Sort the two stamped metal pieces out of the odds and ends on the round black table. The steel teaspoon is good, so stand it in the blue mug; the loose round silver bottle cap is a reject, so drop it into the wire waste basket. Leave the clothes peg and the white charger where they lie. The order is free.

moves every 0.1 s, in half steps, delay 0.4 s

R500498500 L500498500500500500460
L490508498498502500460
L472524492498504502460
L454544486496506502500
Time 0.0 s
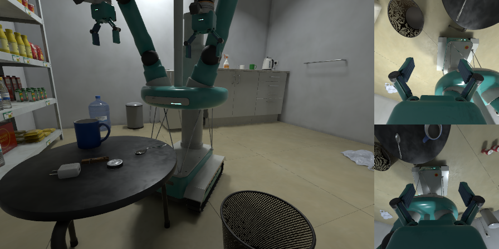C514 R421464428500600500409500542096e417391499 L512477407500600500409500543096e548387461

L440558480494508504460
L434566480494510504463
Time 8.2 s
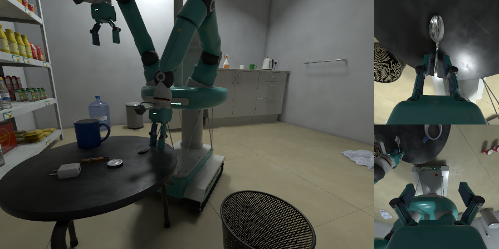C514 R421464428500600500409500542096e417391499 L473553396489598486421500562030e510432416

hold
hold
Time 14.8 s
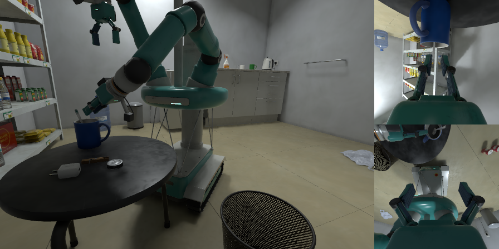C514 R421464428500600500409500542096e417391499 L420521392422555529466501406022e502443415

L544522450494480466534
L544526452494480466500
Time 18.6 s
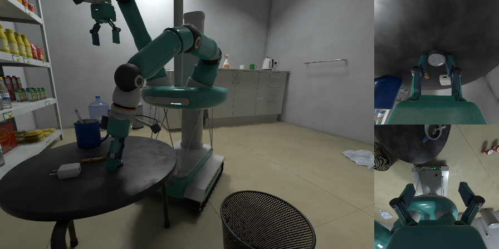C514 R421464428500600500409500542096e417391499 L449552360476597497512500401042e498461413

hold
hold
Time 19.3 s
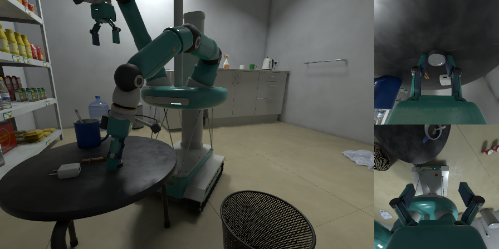C514 R421464428500600500409500542096e417391499 L448552360476597497512500401042e498461414

L604490508504480494500
L608504508504480494500
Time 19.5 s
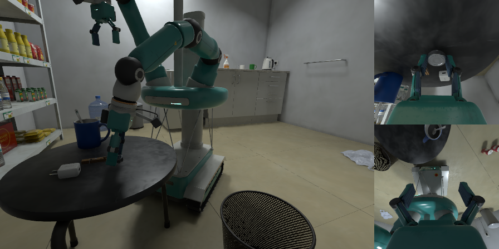C514 R421464428500600500409500542096e417391499 L449546360476597497513500401042e500455413

L608508510504480494500
L608514510504480494500
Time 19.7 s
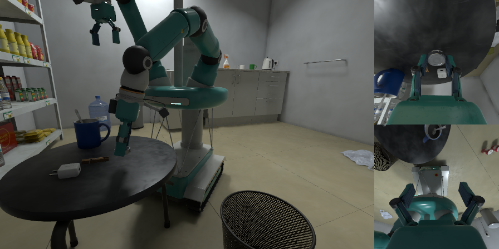C514 R421464428500600500409500542096e417391499 L457541361477597496518500402042e506446413

L606518508504480494500
L604524508504480494500
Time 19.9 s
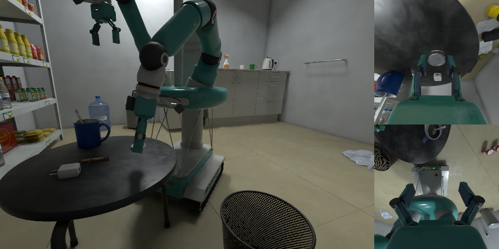C514 R421464428500600500409500542096e417391499 L469540362479598495526501403042e513440412

L604530508504478492500
L602534508504480492500
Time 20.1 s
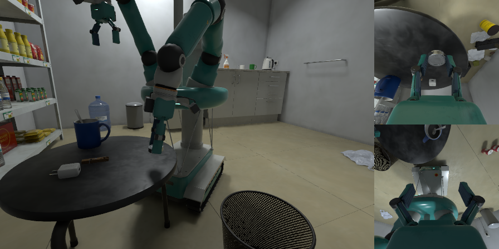C514 R421464428500600500409500542096e417391499 L480541363481598495533502406042e520437412

L600540508502480494500
L596546508502480494500
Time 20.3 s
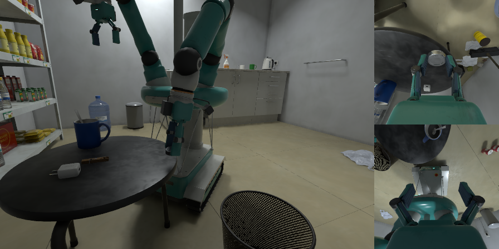C514 R421464428500600500409500542096e417391499 L492543363484599495540502408042e527436412

L594550508502480494500
L590556506502482494500
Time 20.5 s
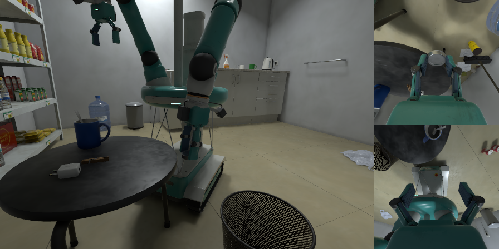C514 R421464428500600500409500542096e417391499 L504547364487599496548503412042e533437412

L588560508504482494500
L586564506502482494500
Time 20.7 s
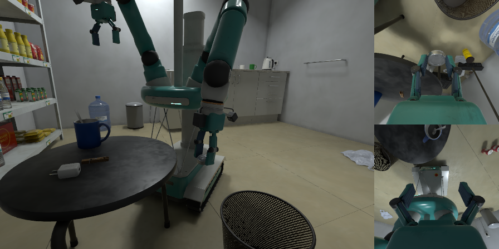C514 R421464428500600500409500542096e417391499 L515551365489599496554503416042e539439411

L582568506502482496500
L578572506502482496500
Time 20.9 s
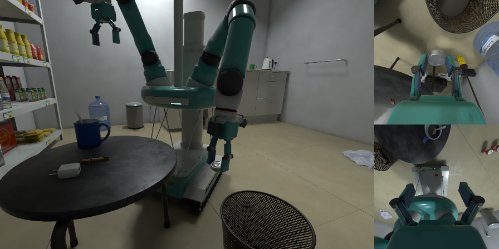C514 R421464428500600500409500542096e417391499 L525557366491600496561502420042e544443411

L574576506502484494500
L570578506502484494500
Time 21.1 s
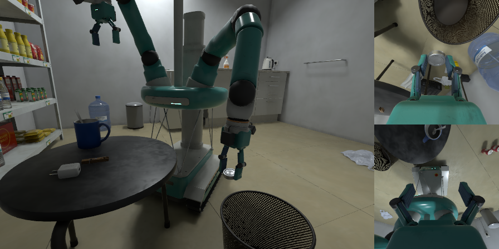C514 R421464428500600500409500542096e417391499 L535564367493600497566502425042e549449410

L566578506502486494500
L554564504500488496500
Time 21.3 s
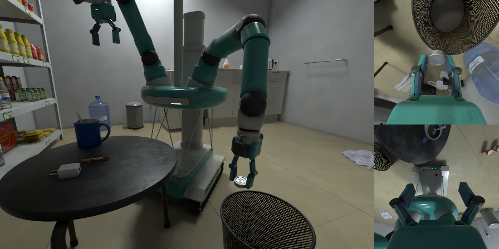C514 R421464428500600500409500542096e417391499 L544572367495600498571502430042e553456411

L536544504500492498500
L518520502500496498500
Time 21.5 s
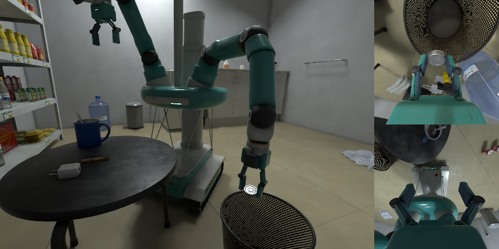C514 R421464428500600500409500542096e417391499 L552581368497600499575502434042e557464411

L506506500
L500498498
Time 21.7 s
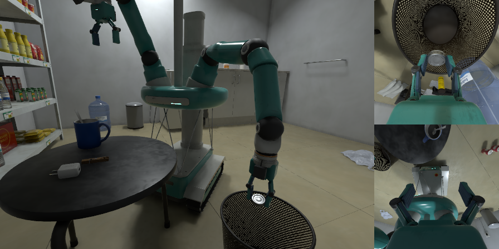C514 R421464428500600500409500542096e417391499 L560590369499600500579501439042e559474413

hold
hold
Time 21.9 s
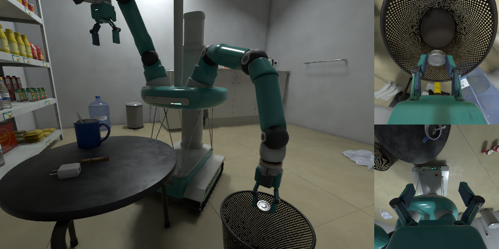C514 R421464428500600500409500542096e417391499 L564595369499600500581501441042e560481414

hold
L500496500500500500523
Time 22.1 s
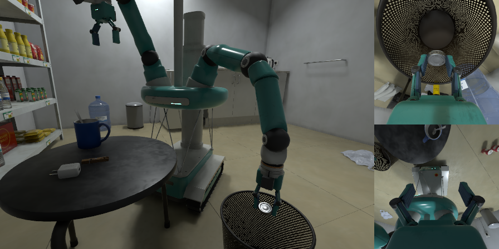C514 R421464428500600500409500542096e417391499 L565596369500600500582500442042e560482414

hold
hold
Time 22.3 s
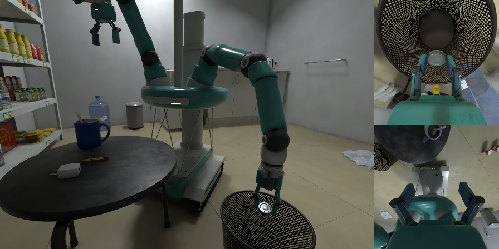C514 R421464428500600500409500542096e417391499 L565596369500600500581500442042e560482414

hold
hold
hold
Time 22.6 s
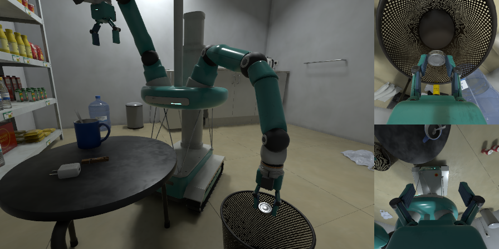C514 R421464428500600500409500542096e417391499 L565596369500600500581500442042e560482414

L500484504
L498460508
